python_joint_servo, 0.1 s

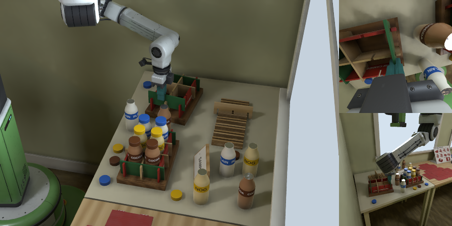R joints -97 70 118 118 -58 -77 -9, 577 154 901, -1 0 -100, -36 -93 1, 5. Torso joints 563. Base. Camera 627 -1355 2029, -1 78 -63, 100 1 0
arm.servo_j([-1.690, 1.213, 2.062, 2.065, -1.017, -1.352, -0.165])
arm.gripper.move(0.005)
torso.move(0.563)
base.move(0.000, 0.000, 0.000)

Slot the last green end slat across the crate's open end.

arm.servo_j([-1.689, 1.211, 2.065, 2.060, -1.015, -1.351, -0.164])
arm.gripper.move(0.000)
